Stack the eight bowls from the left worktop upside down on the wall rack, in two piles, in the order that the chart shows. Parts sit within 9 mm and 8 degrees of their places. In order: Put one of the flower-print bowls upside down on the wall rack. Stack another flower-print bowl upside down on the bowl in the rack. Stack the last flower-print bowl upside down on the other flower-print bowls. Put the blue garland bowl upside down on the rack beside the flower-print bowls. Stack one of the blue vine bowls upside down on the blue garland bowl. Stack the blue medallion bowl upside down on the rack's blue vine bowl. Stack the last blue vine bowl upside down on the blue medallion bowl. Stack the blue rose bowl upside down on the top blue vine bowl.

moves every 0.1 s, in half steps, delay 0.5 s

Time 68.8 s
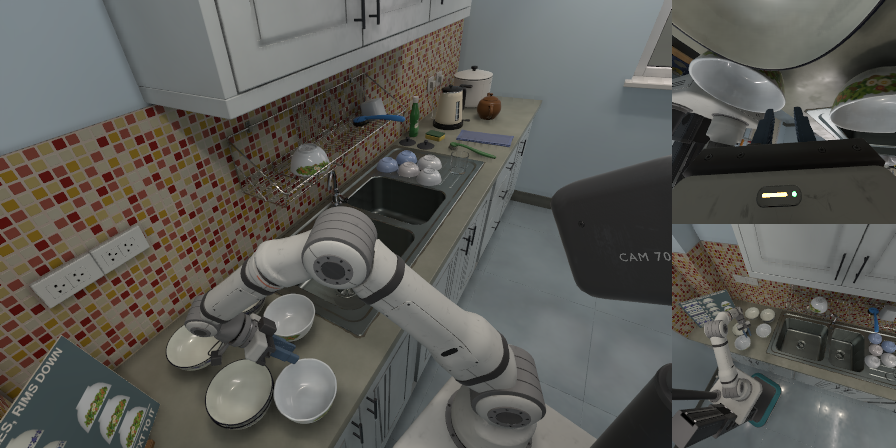C536 R465680366567574505466524591027e496579346

hold
R502500501500500500472
R500500500
hold
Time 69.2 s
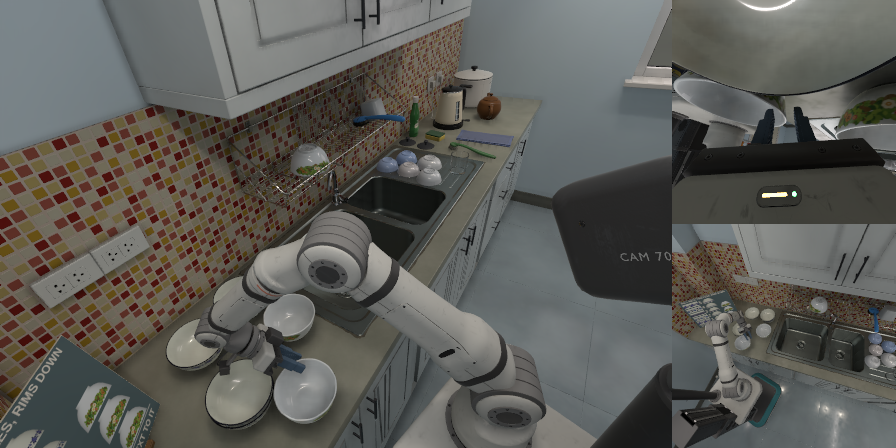C536 R467686365567574505466524591027e495580346

hold
hold
hold
R500498500
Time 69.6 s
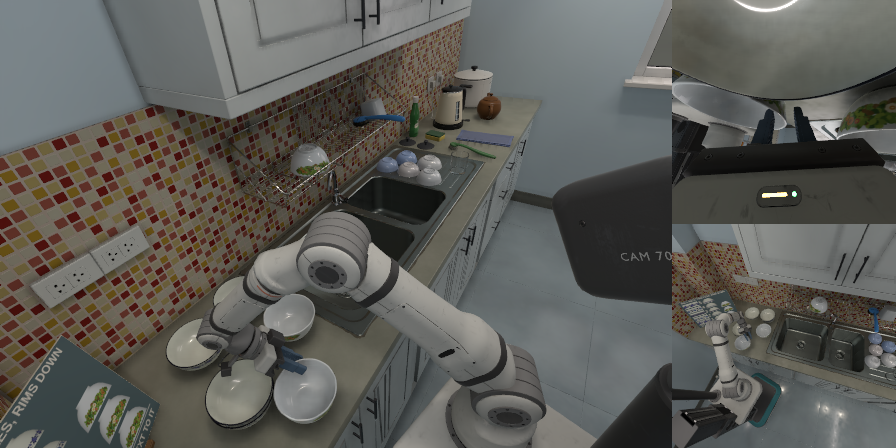C536 R467687365567574505466524591023e495580346

R500490500
R500480500
R501468498
R500458500498500499500
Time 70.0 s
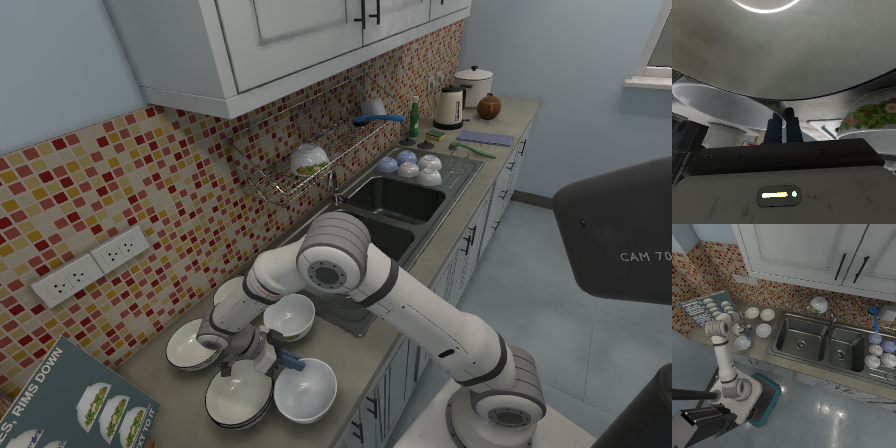C536 R467687365567574505466524591005e495580346

R500460500
R500468500
R500482500
hold
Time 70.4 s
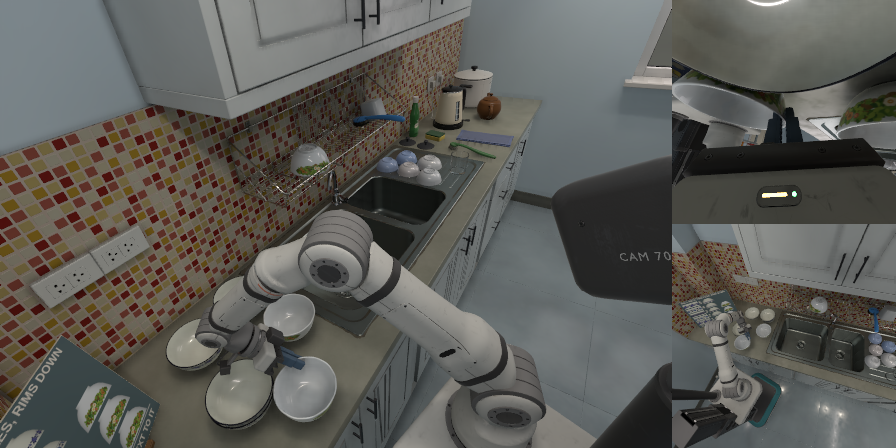C536 R467683365566575506465524591005e497579345

hold
hold
R504482506495502502500
R511466515491504507500
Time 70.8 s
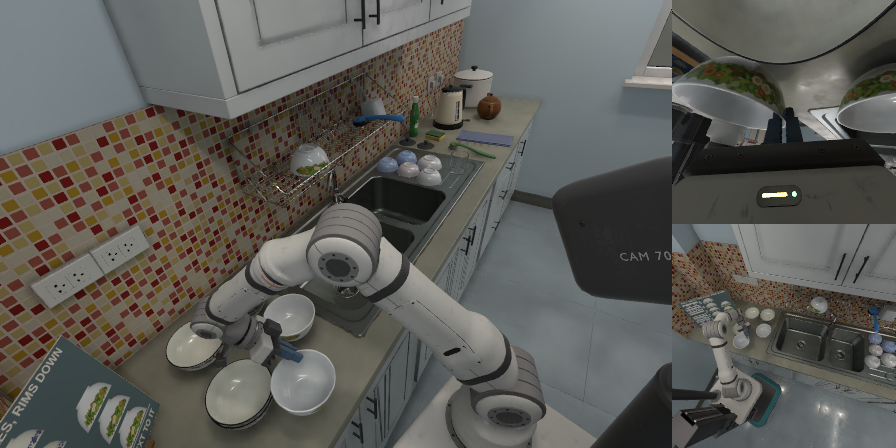C536 R467677365566575505465524591005e500576345

R525460534481508518500
R539462551473512528500
R553468570466516538500
R561474580467518547500
R568480585473520554500
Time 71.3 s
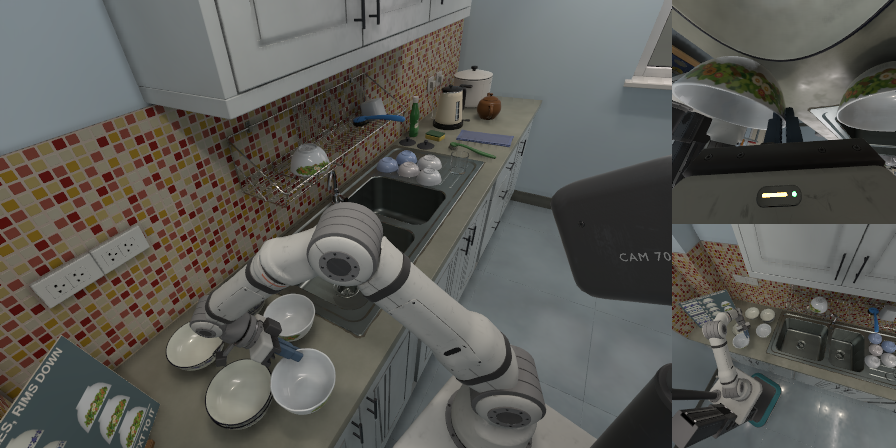C536 R467675366566575503466526590005e502574346

R570482586480520557500
R575486590486520557500
R577488594494522556500
R581492595501522553500
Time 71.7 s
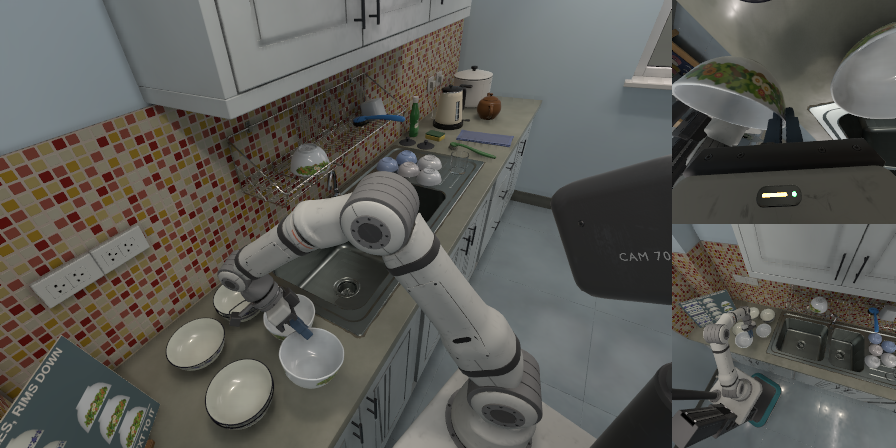C536 R476668378546587481468536587005e521564355

R586496595507522551500
R588500594508522547500
R591504593508522543500
R593510592509522541500
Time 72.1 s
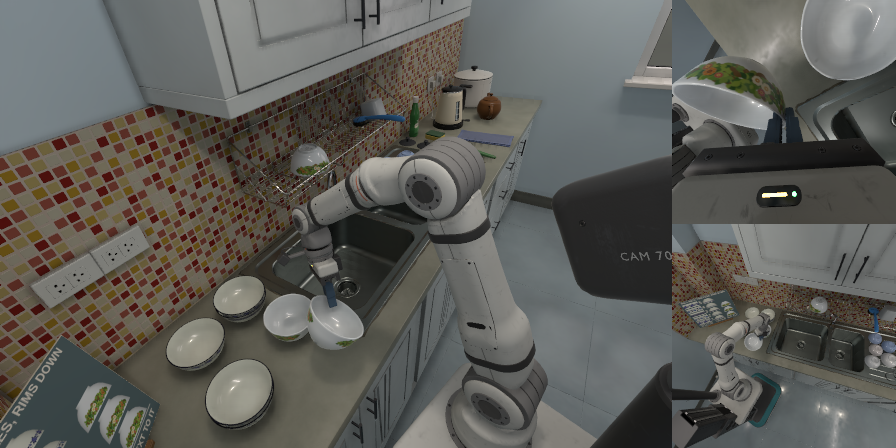C536 R491665397503594465466534588005e542557359

R593514592509522541500
R593514592511520541500
R591516593512520544500
R590518595515520546500
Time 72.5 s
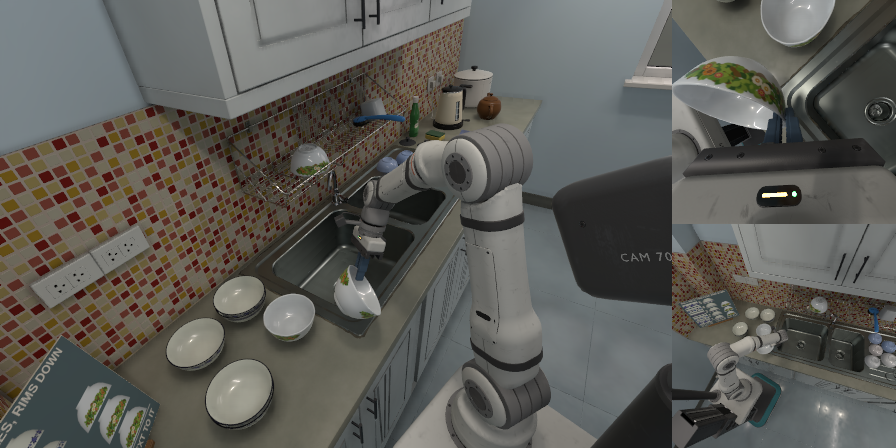C536 R509664417463588472472518594005e555557364

R592518596518522545500
R593516594522524546500
R595514595526526546500
R596514595529530545500
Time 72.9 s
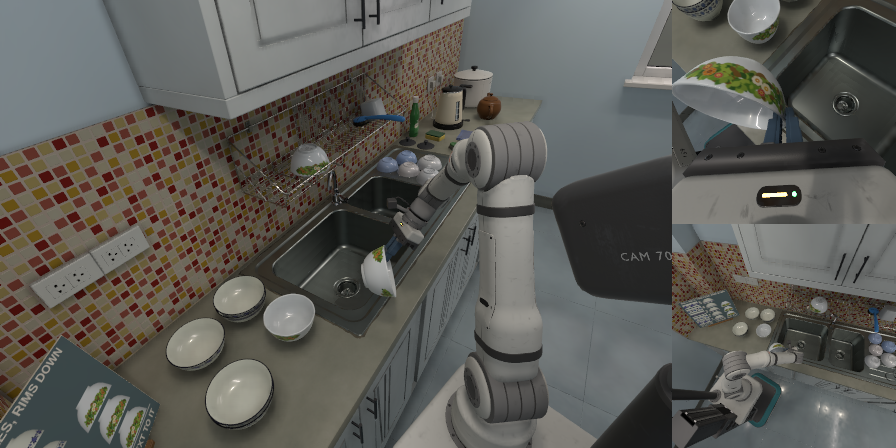C536 R529667437434574486484504599005e568563378

R597514594531532544500
R600512592535534541500
R604510592536536539500
R606508588536538537500
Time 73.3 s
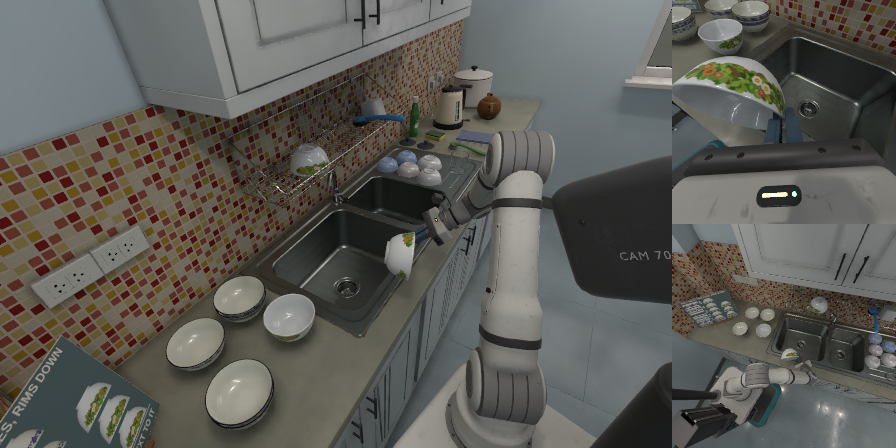C536 R549671457413548509503487599005e585576393

R606504584537540535500
R602502578537542535500
R599500573537544535500
R597500568538544534500
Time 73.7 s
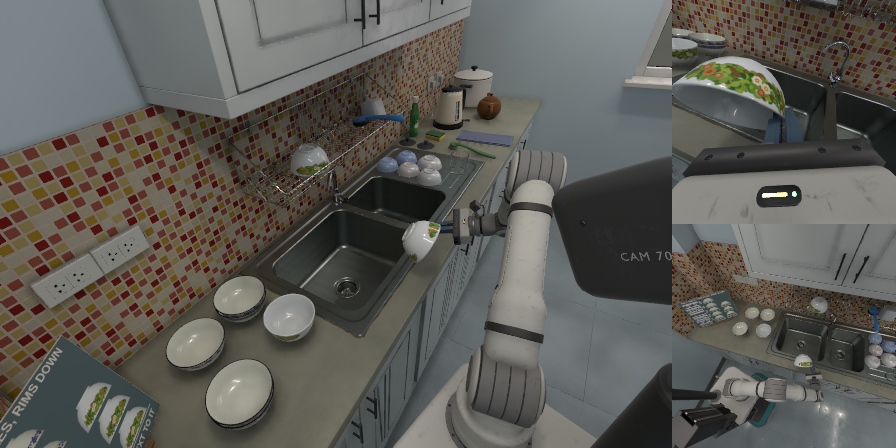C536 R570674477409515538533469589005e601594404

R594500560539544532500
R587504550538542534500
R580510543538542534500
R564522534536538533500
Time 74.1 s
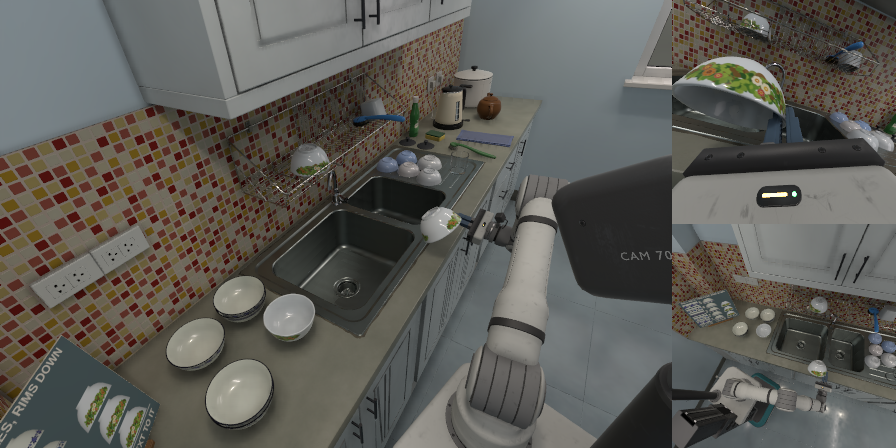C536 R593675495425479563565461564005e611614411

R546536524534534532500
R524552515528524527500
R505560509520516519500
R494552504511508511500
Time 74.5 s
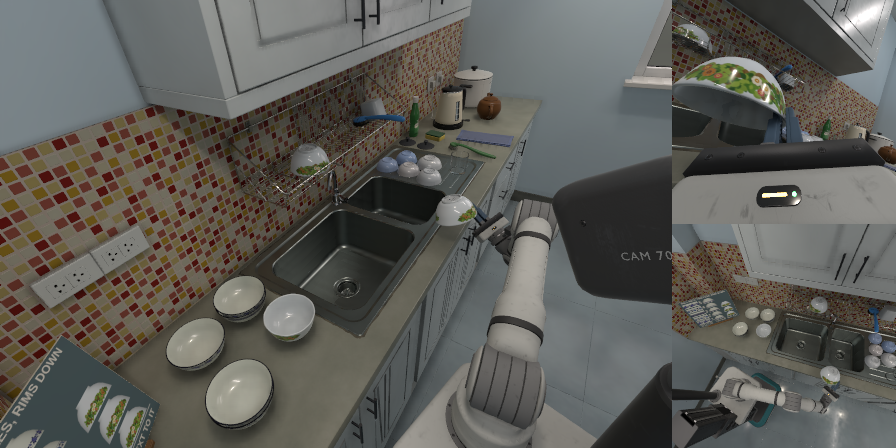C536 R614676507456446572590466528005e613635416

R488540503504502506500
R490520502
hold
hold
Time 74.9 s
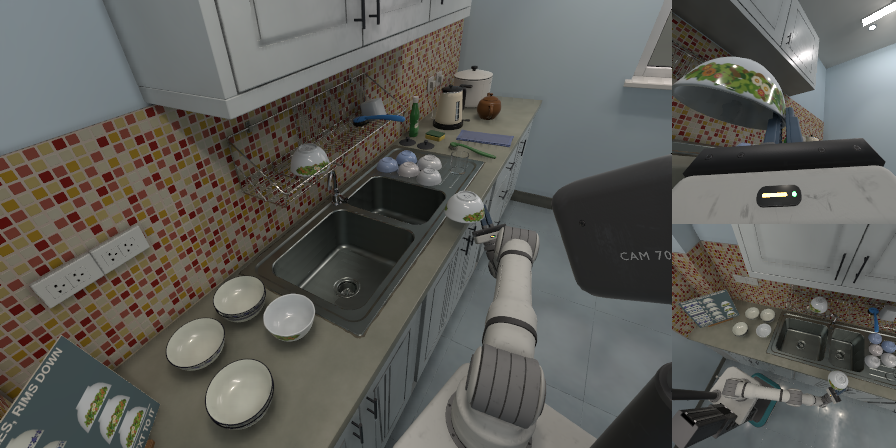C536 R624685511485425564598481500005e607659420

hold
R497498501502500501500
hold
R497504501
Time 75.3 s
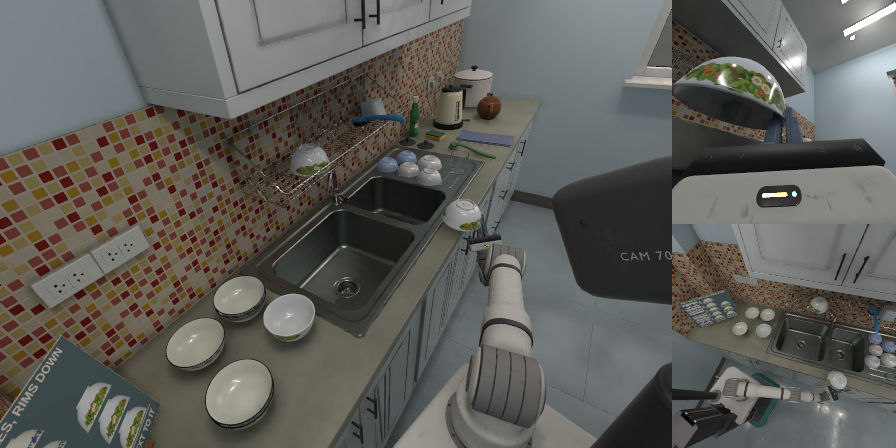C536 R623692511490423562599484497005e605666420

R497512501498502499500
R496520500499504497500
R496522500499504497500
R495518502499504497500
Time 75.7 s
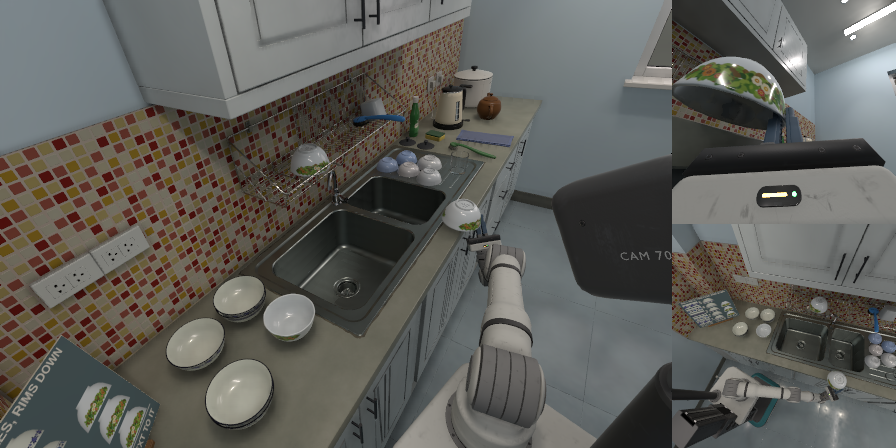C536 R623692512490422562599484497005e605667420

R495512502
R497508501501500498517
R500502500
hold
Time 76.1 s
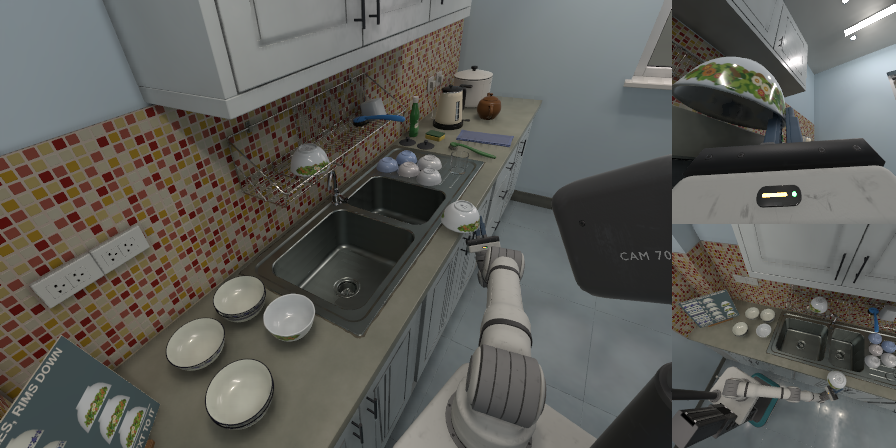C536 R622695512489423563598483495005e604670419

hold
hold
hold
R502506496
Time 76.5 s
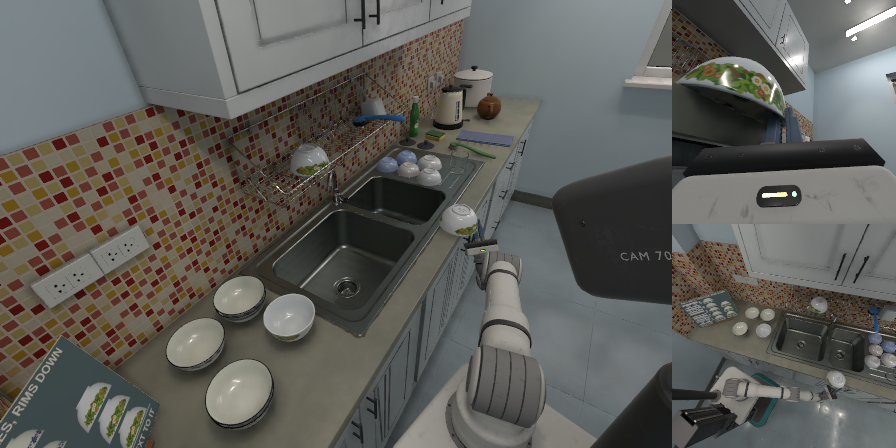C536 R621698512489423563598481494005e604673419

R503518493
R508534486
R515546480496500500500
R533540473487496499500
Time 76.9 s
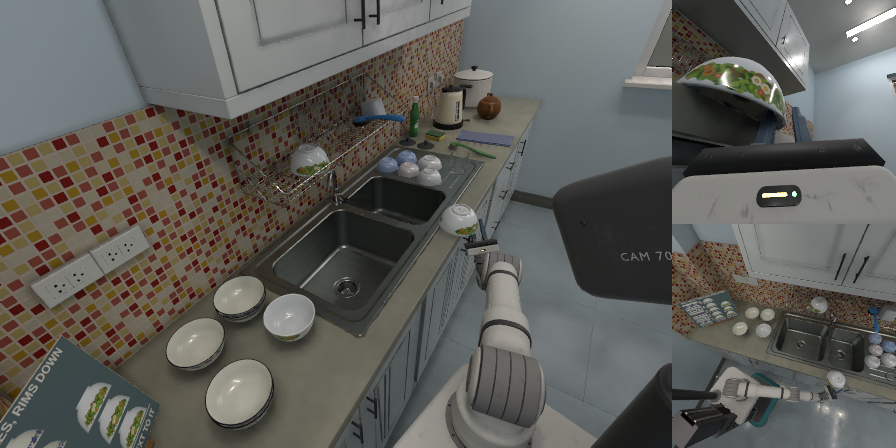C536 R622698512489423563598481494022e604673419

R559520464477490499500
R563490459464482498500
R545462456451474497500
R514440458444468498540
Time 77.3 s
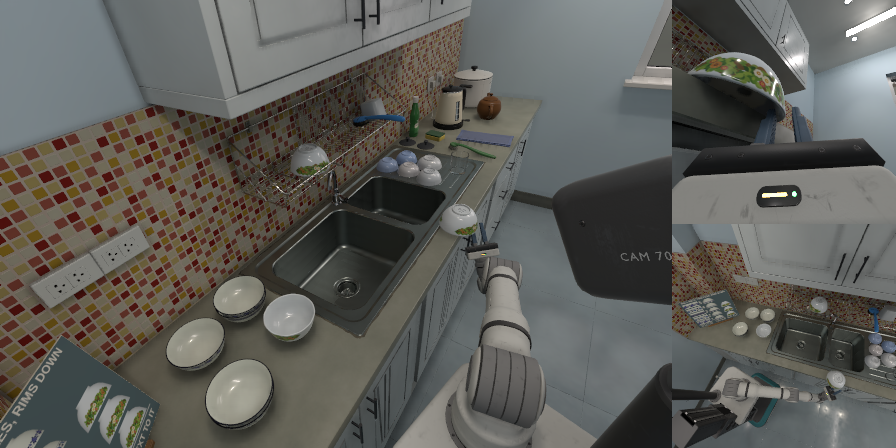C536 R623704509489424564598481494022e605678417

R483428462442466499540
R457424473440468498540
R441422486438472498540
R433428493439478496540
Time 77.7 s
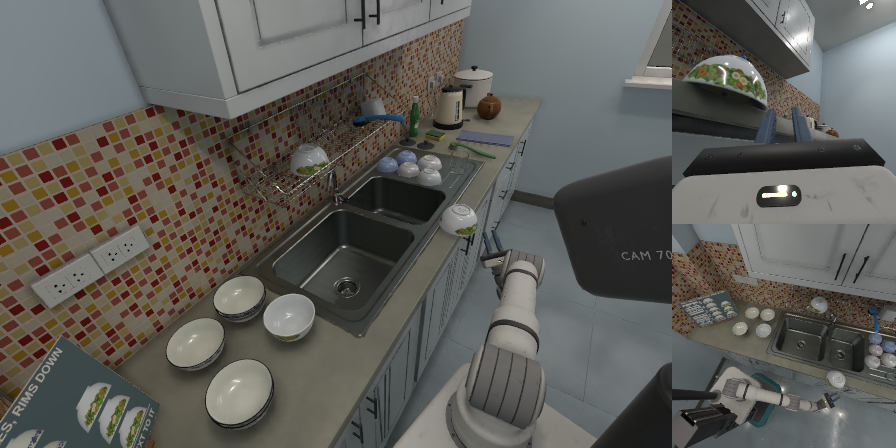C536 R634704501479442579597480511022e619659413

R433436500441486490540
R440448509448494489532
R448460521461498490500
R460476528473500493500
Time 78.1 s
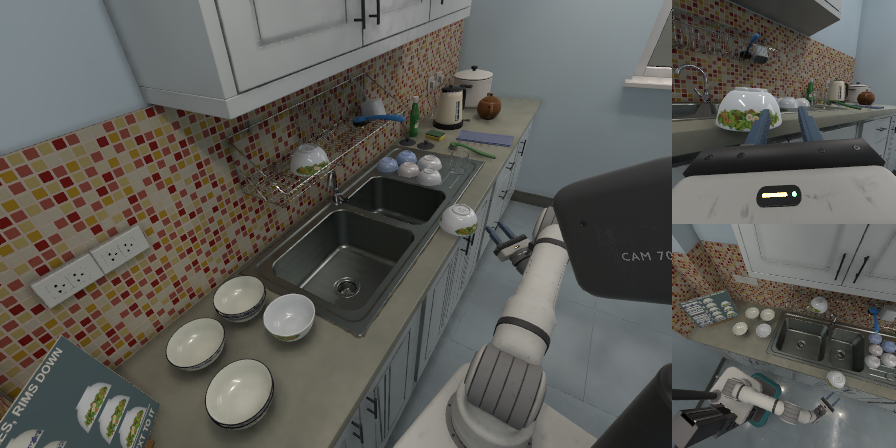C536 R628689495460479589592491539049e623620405

R472490529
R482498521494500498500
R493502510
hold
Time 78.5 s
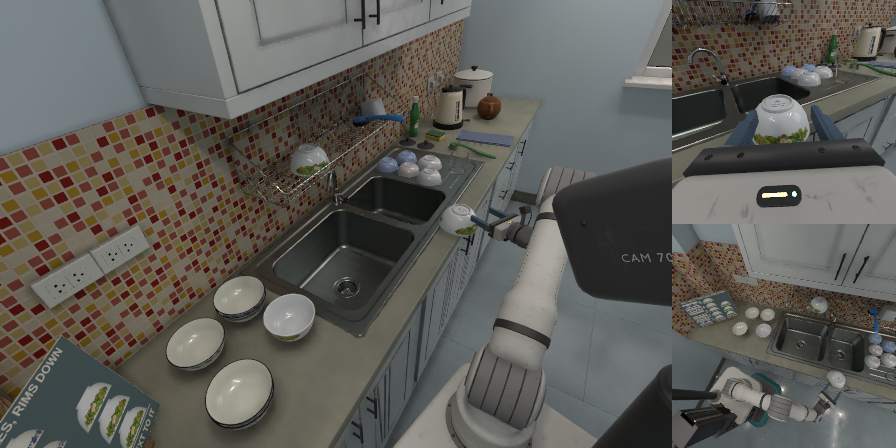C536 R615677496455515588589501545085e611594398

R500500500
hold
R495504507
R490510519
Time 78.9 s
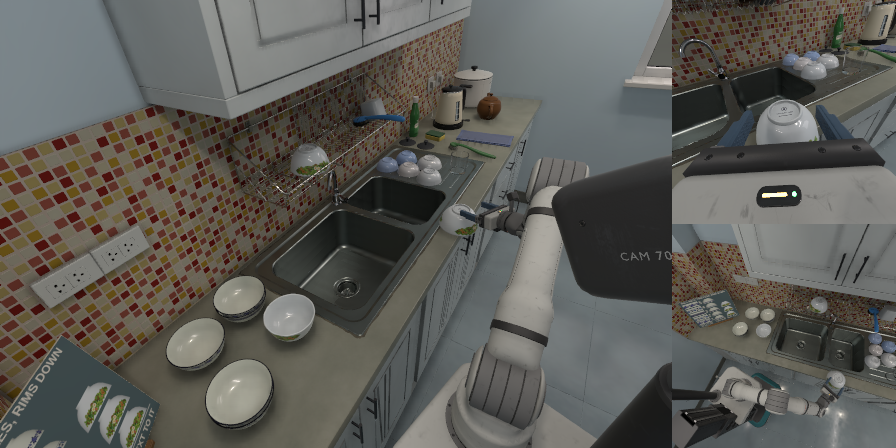C536 R611676501455522587589502545090e606591399

R482516532
R479518539
R480518537
R484516532
R491512522
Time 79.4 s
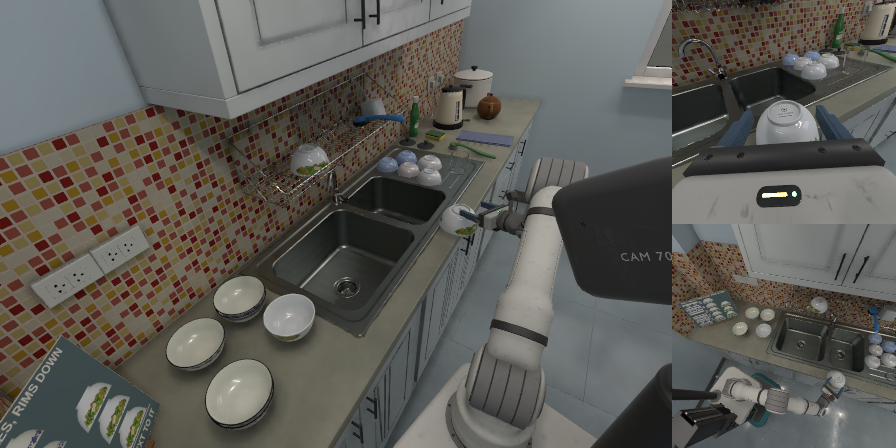C536 R610677502455522587589502545090e606593400

R495508513
R495504507
hold
R500498500
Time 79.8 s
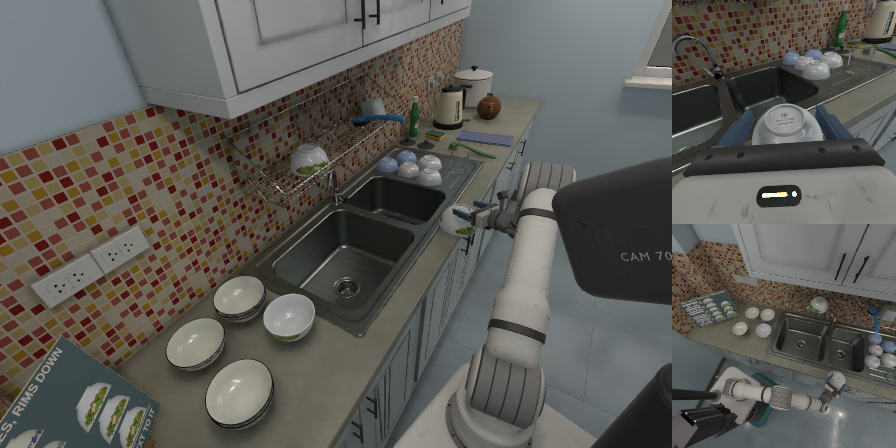C536 R606681510455522587589502545090e604598405

R501498498500500500464
hold
R500500500
hold
